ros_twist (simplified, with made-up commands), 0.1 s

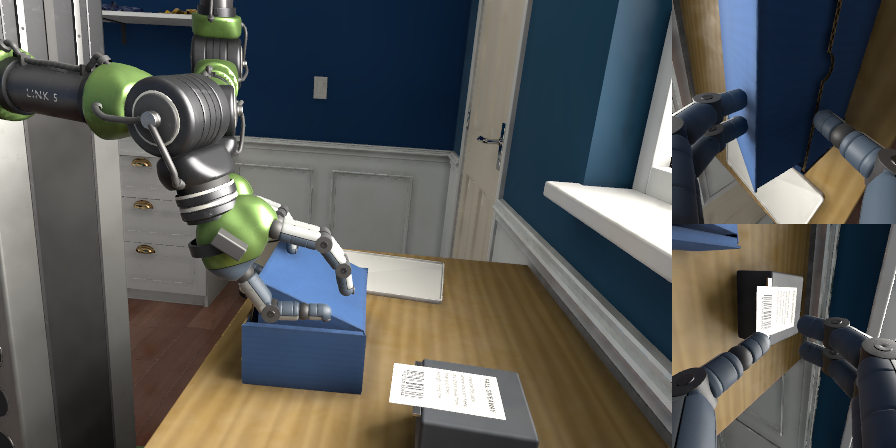R 472 -139 167, 78 34 -53, 47 25 85, 21, tips 0 -20 145, 12 19 146, -12 19 147. L 304 46 122, 64 20 -74, -71 -22 -67, 51, tips 0 32 145, 12 -35 146, -12 -35 146. Base. Camera 646 -591 378, -34 90 -27, 93 37 6

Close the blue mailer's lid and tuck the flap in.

right_twist: {linear: {x: 0.053, y: 0.013, z: -0.041}, angular: {x: 0.08, y: -0.13, z: -0.26}}
right_gripper: {position: 0.022}
right_thumb: {thumb_x: 0.000, thumb_y: 0.000, thumb_z: 0.000}
right_index: {index_x: 0.000, index_y: 0.000, index_z: 0.000}
right_middle: {middle_x: 0.000, middle_y: 0.000, middle_z: 0.000}
left_twist: {linear: {x: -0.013, y: -0.004, z: -0.003}, angular: {x: -0.09, y: 0.37, z: 0.00}}
left_gripper: {position: 0.047}
left_thumb: {thumb_x: 0.000, thumb_y: 0.000, thumb_z: 0.000}
left_index: {index_x: 0.000, index_y: 0.010, index_z: 0.003}
left_middle: {middle_x: 0.000, middle_y: 0.000, middle_z: 0.000}
cmd_vel: {linear: {x: 0.000, y: 0.000}, angular: {z: 0.00}}
